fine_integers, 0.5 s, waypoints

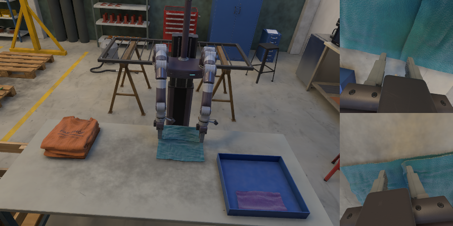R 582 -145 882, 12 1 -99, -99 0 -12, 42. L 589 145 878, 12 -1 -99, -99 1 -12, 42. Base. Camera 1794 -79 1952, -81 0 -58, -4 100 5
58167,-14508,88161,-21506,21517,-1220,4172,58903,14519,87806,-21536,21746,-1417,4191,0,0,0

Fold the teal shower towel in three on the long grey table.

55394,-14703,89849,-21247,21253,-1737,5470,55754,14802,89281,-21294,21503,-1960,5190,3,1,-1
